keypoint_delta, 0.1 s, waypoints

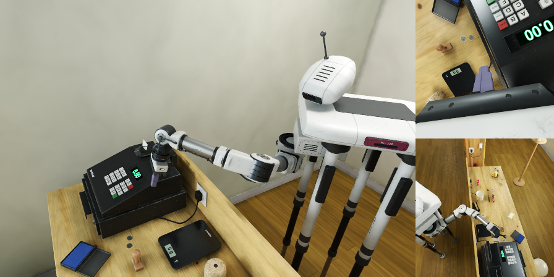R -189 701 858, -24 97 -8, -32 0 95, 0. Camera 925, 2 49 87, 100 -4 0

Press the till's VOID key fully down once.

R461502522451482485452482495
